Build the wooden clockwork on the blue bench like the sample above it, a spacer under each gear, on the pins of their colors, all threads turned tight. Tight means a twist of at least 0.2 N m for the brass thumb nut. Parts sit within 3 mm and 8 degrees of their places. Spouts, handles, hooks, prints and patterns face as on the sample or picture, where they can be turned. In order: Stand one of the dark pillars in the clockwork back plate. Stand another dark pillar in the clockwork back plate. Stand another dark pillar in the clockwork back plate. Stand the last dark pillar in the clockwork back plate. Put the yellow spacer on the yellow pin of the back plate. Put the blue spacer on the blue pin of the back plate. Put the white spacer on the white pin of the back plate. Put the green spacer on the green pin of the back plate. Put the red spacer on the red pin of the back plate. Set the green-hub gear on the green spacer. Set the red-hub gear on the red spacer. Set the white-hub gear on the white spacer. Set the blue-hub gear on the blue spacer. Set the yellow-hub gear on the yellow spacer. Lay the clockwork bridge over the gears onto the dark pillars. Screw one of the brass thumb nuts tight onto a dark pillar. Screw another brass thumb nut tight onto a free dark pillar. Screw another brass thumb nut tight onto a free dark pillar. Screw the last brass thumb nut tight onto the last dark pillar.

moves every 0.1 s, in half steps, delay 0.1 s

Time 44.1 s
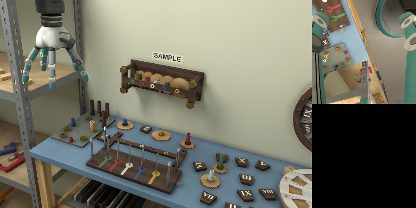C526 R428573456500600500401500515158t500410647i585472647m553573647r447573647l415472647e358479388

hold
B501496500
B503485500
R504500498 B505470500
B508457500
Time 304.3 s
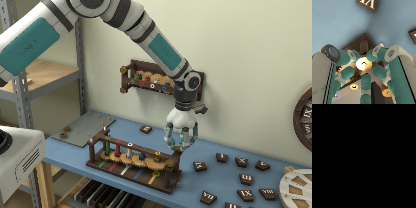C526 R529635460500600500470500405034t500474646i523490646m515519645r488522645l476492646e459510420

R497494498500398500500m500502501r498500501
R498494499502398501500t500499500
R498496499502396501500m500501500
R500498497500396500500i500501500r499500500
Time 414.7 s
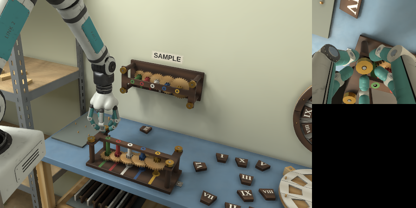C526 R458637491500600500561500421038t500474646i526492646m516522646r485522646l474491647e426497434

R500498497500396500500
R500498497500396500500
R500498500500396500500
R501498498500394500500
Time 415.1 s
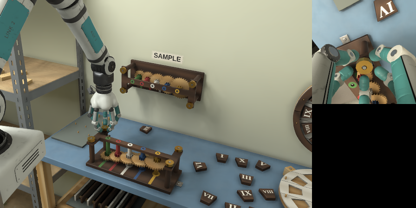C526 R458637491501600500599499489038t500474646i526492646m516522646r485522646l474491647e426497433

R500498497499394502500
R500498497499396502500
R501498498500396500500
R501498498500396500500
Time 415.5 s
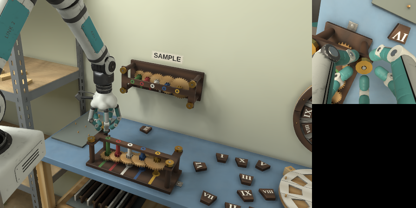C526 R458637491500600500577500564038t500474646i526492646m516522646r485522646l474491647e426497434

R500498497500396500500
R498498499500396500500
R498498499500396500500
R501500498500396500500
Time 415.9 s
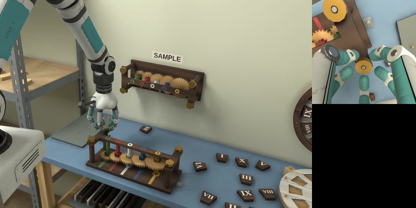C526 R458637491501600500507500600038t500474646i526492646m516522646r485522646l474491647e426497433

R501500498500396500500
R500500497500396500500
R500500497500396500500t500501500i499500500m499499500r500499500l502501500
R500500497500396500500t500505500i496501500m497496500r502497500l505502500
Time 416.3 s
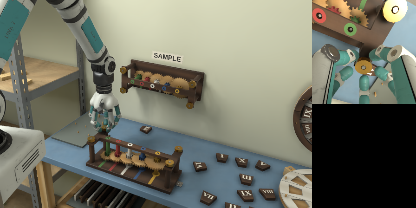C526 R458637491501600500433500575038t500474646i526492646m516522646r485522646l474491647e426497434

R501500498500402500500l505502500
R501500498500440500500t500505500i496501500m497496500r502497500l505502500
R500498497500480500500t500505500i496501500m497496500r502497500l505502500
Rt500505500i496501500m497496500r502497500l505502500
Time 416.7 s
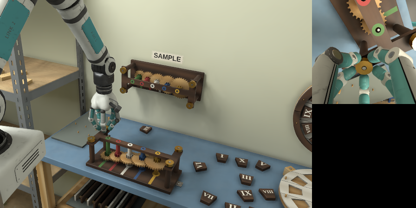C526 R458638491500600500404500527028t500479647i522493646m513518647r486519646l479493647e426497434

Rt500499500i495501500m500500499r502496500l501500499
R498500499500508500500t500499499i495502500m500500499r502496500
R498500499500544500500i500500499r503496500
R500498497500580500500t500506498i494502497m496494498r503497498l509503497
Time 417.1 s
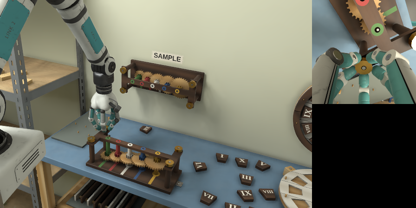C526 R458638491500600500406500533026t500479647i519493648m513517647r488516647l479493647e426497434

R501500498500598500500t500514494i485506491m490486492r508489492l518506491
R500500497500602500500t500519490i476509484m485480485r513482485l526508484
R500498497500600500500t500519490i475509484m484479484r513480485l526508484
R498498499500600500500t500518490i476508484l525508484
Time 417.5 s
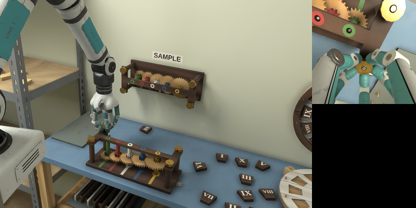C526 R458638491500600500453500588022t500481646i518495646m512515646r490515646l482494647e426497434

R498498499500602500500i476507485
R498498499500602500500l525509484
R498498499501594498500
R498498499501582498500
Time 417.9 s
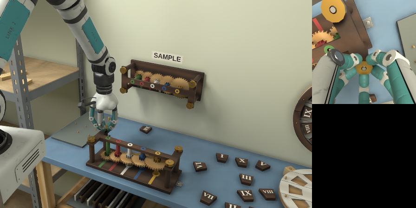C526 R458638491500600499519501598022t500482646i518495646m512515646r489515646l482494647e426497434

R498498499502572501500
R498498499502570501500
R498498499500570500500
R498498499500568500500
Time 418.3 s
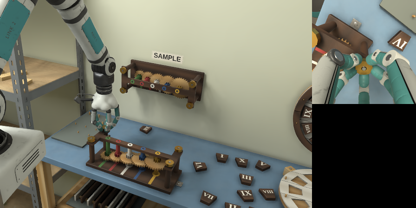C526 R458638491500600500575500566022t500482646i517495646m512515646r489515646l482494647e426497434

R500498497500568500500i476506485r514481485l524510484
R500498497500568500500
R498498499501568498500
R498498499501568498500
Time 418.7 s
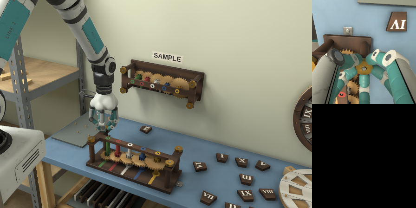C526 R458638491500600499598500520022t500482646i517494646m512515646r490516646l482495647e426497434

R500498500500568500500m482480483r513479484l525508484
R501498498500570500500
R500498497501570498500
R500498497501568498500
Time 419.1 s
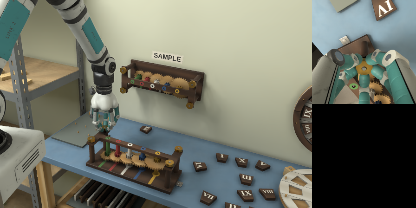C526 R458638491500600499595499468022t500482646i517494646m512515646r490516646l482495647e426497434

R500498497500568500500
R500498500500570500500t500517490i477508485m481481483r511478485l524506485
R500498500500570500500
R501498498501570498500i478512485m479481483r507476485l524501486
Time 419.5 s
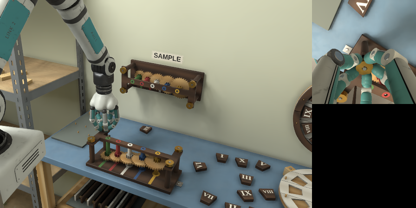C526 R458638491500600499566499425022t500482646i516491646m514514646r494518645l482499646e426497434

R500498497501570498500i481515486m478484484r505474485l526497486
R500498497500570500500i483518486m477486484r502474485l527493485
R498498499500570500500i484520486m476487484r501473485l527492485
R498498499500570500500i484521486m476488484r500472485l528490485
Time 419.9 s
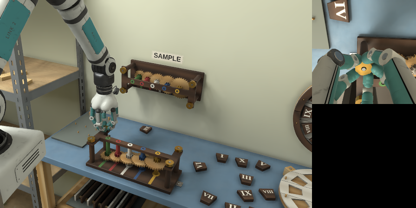C526 R458638491500600500519499402021t500482646i513488645m515511645r496518645l481501646e427497434

R500498497500486500500t501517490i485522486m475489485r499471485l528488485
Rt501517490i486524486m474490485r498470485l528487485
hold
Rt501517490i485523486r500471484
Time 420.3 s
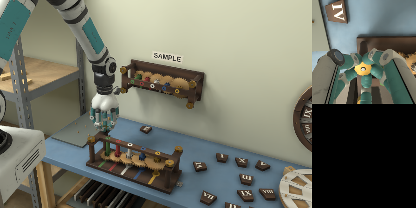C526 R459638491500600500520500402021t500482646i514490645m512513645r493517645l481497647e427497434

hold
Rt501512494i487514490m484490490r505479489l522495489
R497498498t500504499i497505498m495497498r501494498l507499498
R497496498t500499500i501500500m501500500r499500500l500501500
Rr499500500l499500500
R498494499t500499499m499501499
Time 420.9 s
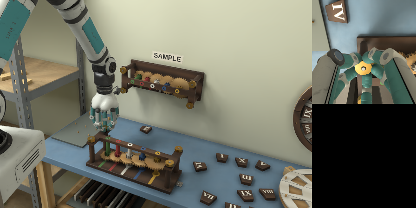C526 R458638491500600500519499402024t500480647i516489646m514514646r493519646l479497647e427497434

R498476499i501501499m499501499r498500499l499498499
R498454499t500497499i503500499m500503499r497501499l497498499
R500440497t500493500i508500500m503506500r494505500l494496500
R500436497t500490500i512500501m505510501r491507501l492495500
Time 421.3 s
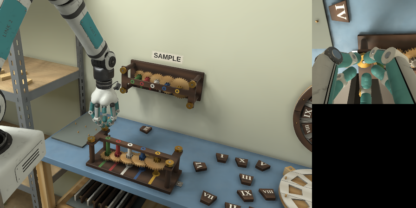C526 R458633491500600500519499402026t500479646i517489645m513515645r491519645l478496646e425495431

R501432498t500489500i514499501m507511501r490508501l490495500
R501434498t500489500i513498501m507511501r491509501l489495500
R501444498t500489501i513497501m507511501r492509501l489496500
R500460497t500491500i510498500m505508500r494507500l491497500
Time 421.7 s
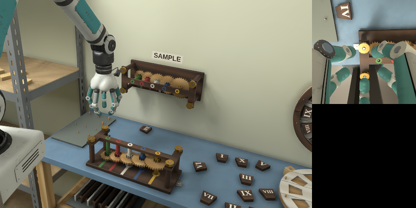C526 R458617491501600500519500402056t500464646i533488646m521528646r480529646l466489647e421489424

R500480497t500495500i506499500r496504500l495498500
hold
R501498498m501501500
hold
